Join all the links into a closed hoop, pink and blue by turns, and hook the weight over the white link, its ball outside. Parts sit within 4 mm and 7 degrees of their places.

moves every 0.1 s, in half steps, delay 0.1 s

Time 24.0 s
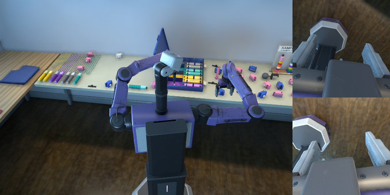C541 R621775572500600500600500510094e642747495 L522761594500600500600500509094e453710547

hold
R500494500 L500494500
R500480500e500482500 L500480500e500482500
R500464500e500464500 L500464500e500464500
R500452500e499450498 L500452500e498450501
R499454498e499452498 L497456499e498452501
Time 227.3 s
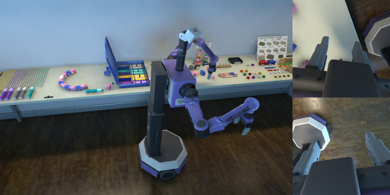C539 R669751481500600500518500402094e594723454 L676790698500600499447500415049e610684693

L493502660502584500500
L495500658502584500500
L494500652502580500500
L494500630502568500500
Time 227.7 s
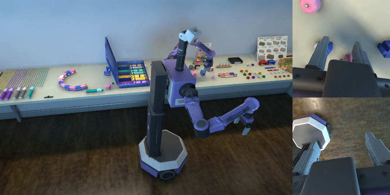C539 R669751481500600500518500402094e594723454 L675790724500600500414500449049e605695704

L495500602500554500500
L498500564500534500500
hold
hold
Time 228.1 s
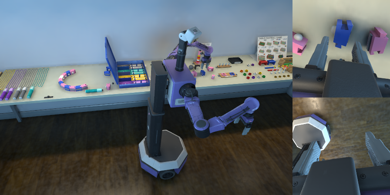C539 R669751481500600500518500402094e594723454 L674790740499600499403499476049e605702707

hold
hold
hold
L498526490
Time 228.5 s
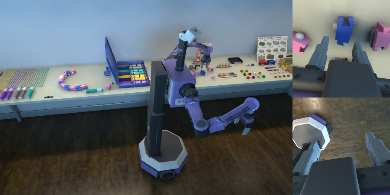C539 R669751481500600500518500402094e594723454 L674790741500600500403500477049e605703707

L495550482e500516504
L495570480
L498568486
L498550494
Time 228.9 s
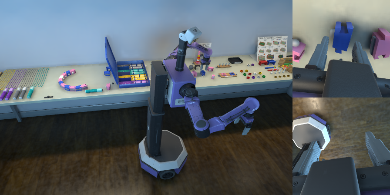C539 R669751481500600500518500402094e594723454 L673799738499600500403499477049e606706707

hold
hold
hold
hold
hold
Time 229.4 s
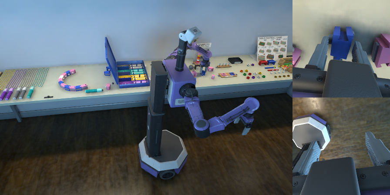C539 R669751480500600500518500402094e594723454 L673803738500600500403500477049e607707707

L500500500500500500460
L500500500500500500460
L500500500500500500460
L500500500500500500490
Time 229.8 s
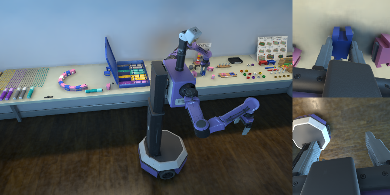C539 R669751481500600500518500402094e594723454 L673803738500600500403500477034e607707707

L500484500500500500490
L500456500500500498490
L502426486500492498500
L501408460500480500500
L502416420500462500500
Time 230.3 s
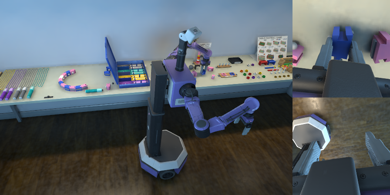C539 R669751481500600500518500402094e594723454 L673795737501600500403501475034e603701707

L503442382500444502500
L504470354500430502500e505422456
L503486340500424502500
L503490336498422500500
